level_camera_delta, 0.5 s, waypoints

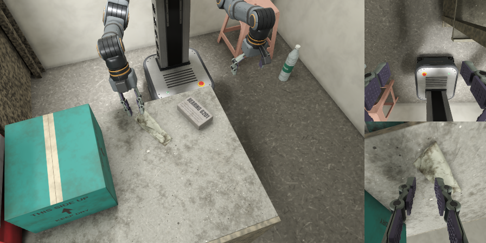R -158 748 536, 20 93 -29, 98 -18 12, 31. L 260 762 738, 0 100 0, -95 0 -32, 106. Camera 1590, 1 84 55, 100 -1 0

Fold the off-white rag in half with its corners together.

R498510500506506509494 L501500500500500500500
